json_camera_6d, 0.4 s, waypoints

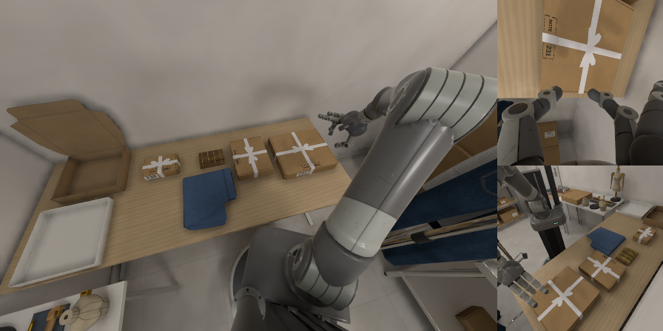R 439 -147 849, -21 29 93, -35 -91 20, 46, tips 0 -45 176, 30 125 157, 0 25 178, -30 125 157. Base. Camera 836, 0 -55 -83
{"arm": {"position": [0.439, -0.147, 0.849], "rotation": [-0.912, 0.285, -0.296, -0.351, -0.914, 0.202], "gripper": 0.046, "thumb": [0.000, -0.045, 0.176], "index": [0.030, 0.125, 0.157], "middle": [0.000, 0.025, 0.178], "ring": [-0.030, 0.125, 0.157]}, "base": [0.000, 0.000, 0.000]}

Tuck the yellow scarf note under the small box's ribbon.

{"arm": {"position": [0.447, -0.170, 0.884], "rotation": [-0.742, 0.447, -0.499, -0.629, -0.721, 0.291], "gripper": 0.018, "thumb": [0.000, -0.025, 0.176], "index": [0.030, 0.125, 0.157], "middle": [0.000, 0.015, 0.178], "ring": [-0.030, 0.125, 0.157]}, "base": [0.000, 0.000, 0.000]}
